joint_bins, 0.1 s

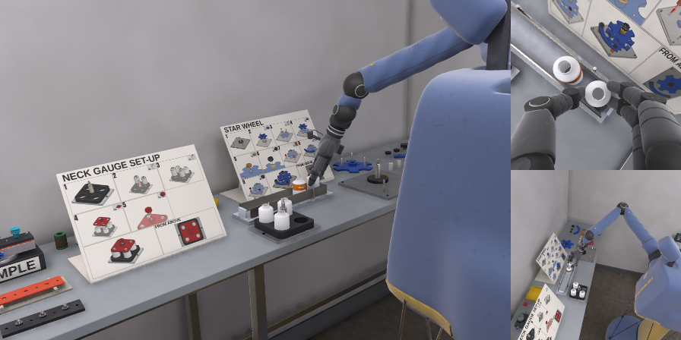R joints 119 39 -128 112 -43 0 -151, 824 -156 75, 34 25 -90, 65 -76 4, 32, tips 0 -26 176, 15 27 178, -15 28 178. Torso joints 616. Base. Camera -526 883 629, 82 -49 -29, -52 -85 -6

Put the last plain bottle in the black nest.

130 128 129 128 126 130 129 28 128 128 128 128 128 128 128 128 128 128 128 128 128
